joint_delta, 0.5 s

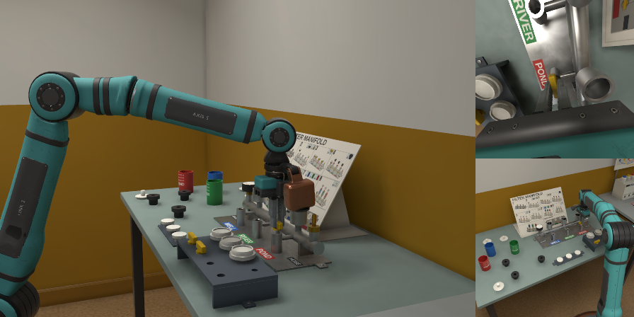R joints 15 13 91 0 75 68, 761 -191 80, 0 0 -100, 99 12 0, 11. Camera 380 -1315 439, 24 96 -16, 97 -24 0

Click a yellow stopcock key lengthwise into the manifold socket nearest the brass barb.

R500502513500485500490
